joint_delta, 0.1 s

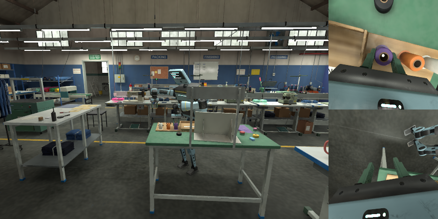R joints 121 52 -92 114 96 -92 -13, 454 -238 182, 0 0 -100, -97 26 0, 56. L joints 107 50 -97 113 63 -90 -62, 494 284 65, 21 27 -94, 79 -61 0, 42. Torso joints 434. Base. Camera 1648 1668 627, -57 -80 -21, -81 58 1

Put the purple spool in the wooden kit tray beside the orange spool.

L500499501496505499496513 B500500500
